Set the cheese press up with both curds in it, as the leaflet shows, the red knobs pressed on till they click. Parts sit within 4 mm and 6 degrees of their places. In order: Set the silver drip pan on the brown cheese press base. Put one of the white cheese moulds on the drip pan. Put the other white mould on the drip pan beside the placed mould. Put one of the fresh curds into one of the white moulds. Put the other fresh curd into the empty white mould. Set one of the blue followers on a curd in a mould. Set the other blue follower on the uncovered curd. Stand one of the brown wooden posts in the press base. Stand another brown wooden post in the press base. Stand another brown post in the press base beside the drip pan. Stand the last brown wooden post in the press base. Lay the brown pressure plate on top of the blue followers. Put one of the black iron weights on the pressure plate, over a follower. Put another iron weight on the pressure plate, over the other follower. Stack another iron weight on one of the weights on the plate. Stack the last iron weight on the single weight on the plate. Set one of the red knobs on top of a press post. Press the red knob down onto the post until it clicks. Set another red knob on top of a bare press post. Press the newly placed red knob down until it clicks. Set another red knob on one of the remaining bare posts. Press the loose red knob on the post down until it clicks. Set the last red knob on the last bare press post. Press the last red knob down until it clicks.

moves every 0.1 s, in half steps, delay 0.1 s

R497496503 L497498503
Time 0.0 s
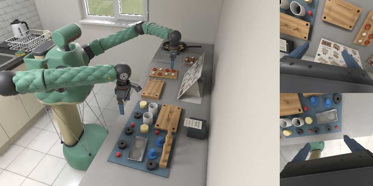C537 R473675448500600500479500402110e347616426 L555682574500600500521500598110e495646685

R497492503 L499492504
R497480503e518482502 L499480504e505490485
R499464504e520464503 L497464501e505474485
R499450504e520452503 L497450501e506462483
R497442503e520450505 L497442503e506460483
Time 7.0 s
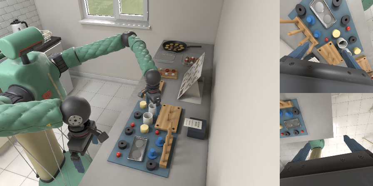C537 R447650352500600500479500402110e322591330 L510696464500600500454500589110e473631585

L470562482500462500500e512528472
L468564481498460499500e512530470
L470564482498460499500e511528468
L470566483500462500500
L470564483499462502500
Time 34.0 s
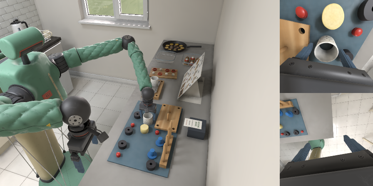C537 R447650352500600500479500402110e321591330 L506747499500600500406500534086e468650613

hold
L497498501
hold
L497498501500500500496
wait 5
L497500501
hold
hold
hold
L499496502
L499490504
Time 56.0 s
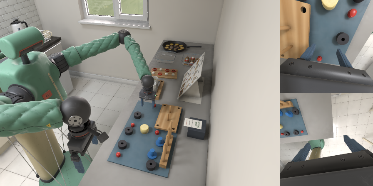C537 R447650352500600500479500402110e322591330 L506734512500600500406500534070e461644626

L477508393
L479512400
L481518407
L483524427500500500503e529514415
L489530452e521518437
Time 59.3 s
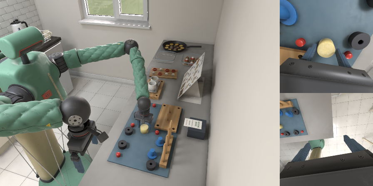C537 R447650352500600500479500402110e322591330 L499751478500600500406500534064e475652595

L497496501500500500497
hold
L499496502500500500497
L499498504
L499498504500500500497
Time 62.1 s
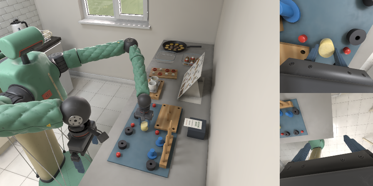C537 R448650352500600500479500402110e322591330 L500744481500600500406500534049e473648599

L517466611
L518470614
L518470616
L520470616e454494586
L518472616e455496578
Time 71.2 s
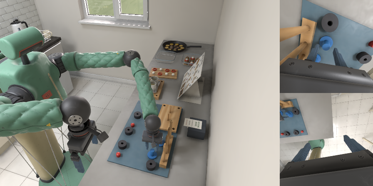C537 R447650352500600500479500402110e321591330 L509742428500600500402500521047e478651546

hold
L499496504
L498496506
L497494508
hold
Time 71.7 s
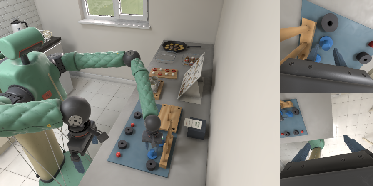C537 R447650352500600500479500402110e322590330 L509742428500600500402500521047e478651547

L499496504
hold
hold
L499502502
L499510502
L499528502
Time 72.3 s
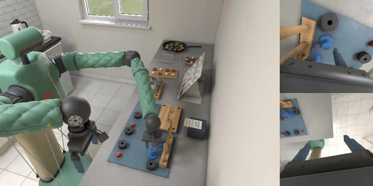C537 R447650352500600500479500402110e322591330 L509742428500600500402500521047e478651547

L502540501
L499536502
L497520501
L497506503
hold
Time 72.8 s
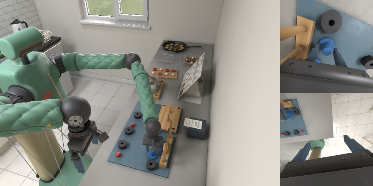C537 R448650352500600500479500402110e322590330 L510750428500600500402500521047e478655546

hold
L497496501500500500476
hold
hold
hold
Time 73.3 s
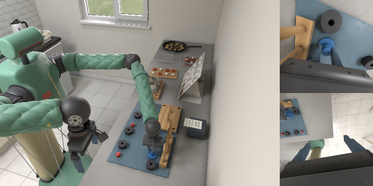C537 R447650352500600500479500402110e322591330 L510750428500600500402500521027e478656545

hold
L499496502500500500495
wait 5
L497498501
hold
hold
hold
L497494503
L497488503
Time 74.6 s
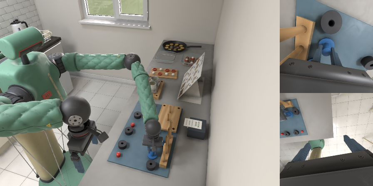C537 R447650352500600500479500402110e322591330 L510750428500600500402500521027e478656545

L498474506
L497462514
L494458538
L492460567
L491468594e502478577
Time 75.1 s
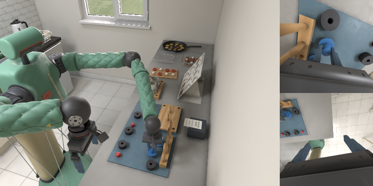C537 R447650352500600500479500402110e322590330 L509745431500600500402500521027e478652549

L488476610
L486480616
L486480618
L486482616
L488480616e484492598
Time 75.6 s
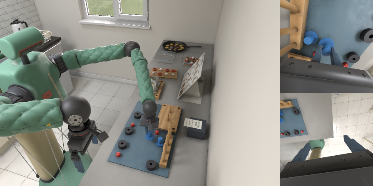C537 R447650352500600500479500402110e321591330 L506739458500600500402500521027e477645576

L490480617e479486592
L492482618
L494482618
L496480619
L498480618e465500592
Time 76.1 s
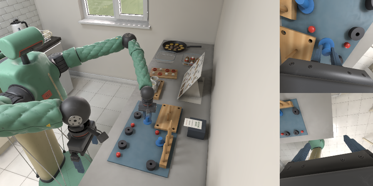C537 R447650352500600500479500402110e321591330 L504734488500600500402500521027e470641605

L501480621e459496592
L503480617e455498588
L505482616e455508582
L508478619e450506585
L509482617e450508578
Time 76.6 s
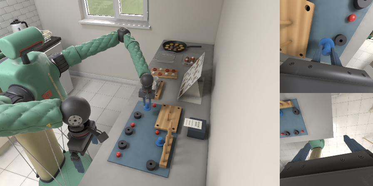C537 R447650352500600500479500402110e321591330 L505730517500600500402500521027e458640631

L511482618e447508575
L514482615e450512566
L517482618e449516563
L518482614e448512560
L520480615e450512553
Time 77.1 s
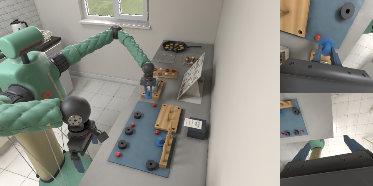C537 R447650352500600500479500402110e322591330 L509726547500600500402500521027e442643652

L522478615e452510547
L525482614
L527482615
L527480613
L529480613e465510528
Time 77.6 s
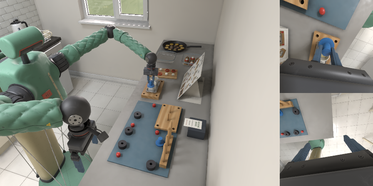C537 R447650352500600500479500402110e322591330 L515722577500600500402500521027e428646667

L529480613e471506522
L527482606e475506519
L523492594e483510513
L519504576e494508504
L513518549
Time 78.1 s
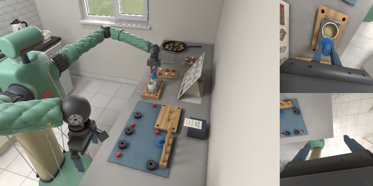C537 R447650352500600500479500402110e322591330 L523718604500600500402500521027e418649674

L506524521
L499518504
L496508499
L496502499
hold
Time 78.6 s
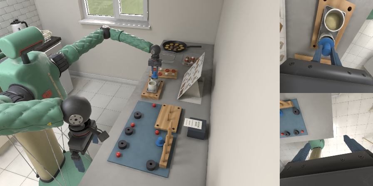C537 R448650352500600500479500402110e322591330 L525723611500600500402500521027e416651675

hold
hold
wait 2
L497496495
hold
hold
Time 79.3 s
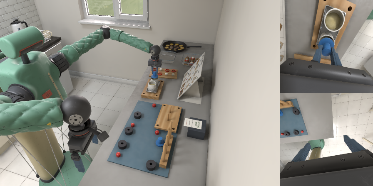C537 R448650352500600500479500402110e322591330 L525724611500600500402500521027e416651675

hold
L496498499
L496504499
L498514499
L498524499
L498530499
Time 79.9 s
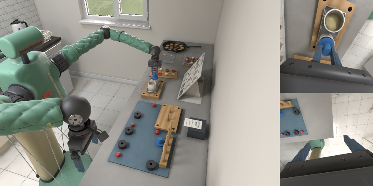C537 R447650352500600500479500402110e322591330 L525726611500600500402500521027e417652675

L496532501
L496522501
L498512499
hold
hold
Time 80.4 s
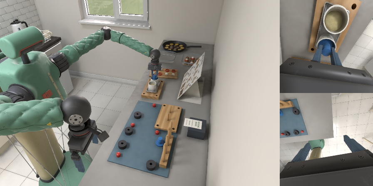C537 R448650352500600500479500402110e322591330 L525733611500600500402500521027e417654675

hold
L496496499500500500511
hold
hold
hold
hold
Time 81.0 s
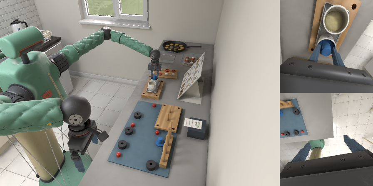C537 R448650352500600500479500402110e322591330 L525733611500600500402500521038e417654675

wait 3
L498494499
L498488499
L498474499
L497462497e511486491
L498454482e517482487
L498454463500502500500e525482481
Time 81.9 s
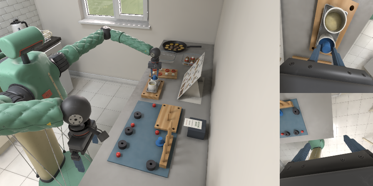C537 R448650352500600500479500402110e322591330 L525728610500600500402500521038e417652675

L497468434500506500500e539482471
L497484408501510498503e551480462
L496498393501514498500e563482452
L497502383501520498500e567484447
L498502381501526498500e572482438
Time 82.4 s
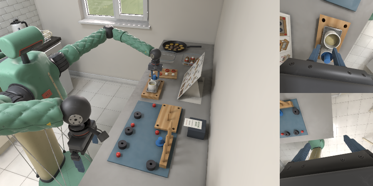C537 R448650352500600500479500402110e322591330 L525723590501600500404500529041e425648669

L497502379501532498500
L496504380503534499500
L496504380503534497500
L497504379501534496500e571488423
L497504383501534498503e567488421
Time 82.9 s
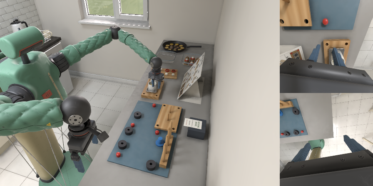C537 R448650352500600500479500402110e322591330 L524725559503600502416501555041e441644654

L496504380501534498500e567488415
L497502383501534498500
L498502381501534496500
L498504381501534496500
L497504383501534498500e559502400
